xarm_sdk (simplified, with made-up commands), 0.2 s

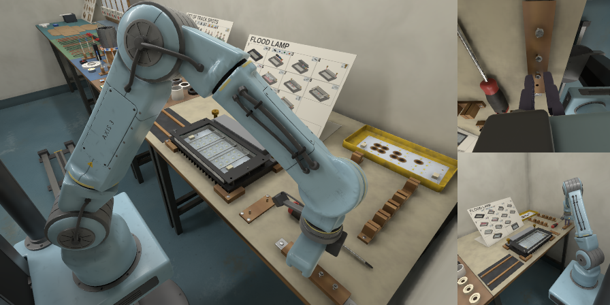R 381 -363 34, 0 0 -100, -98 -20 0, 15. Base. Camera 99 -479 499, 48 63 -61, 78 -63 -3
arm.set_servo_cartesian([381.1, -362.9, 34.0, 179.7, -0.2, -78.2])
arm.set_gripper_position(176)
base.move(0.0, 0.0, 0.0)

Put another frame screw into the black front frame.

arm.set_servo_cartesian([379.2, -362.3, 29.0, 179.7, -0.2, -78.2])
base.move(0.0, -0.1, 0.0)
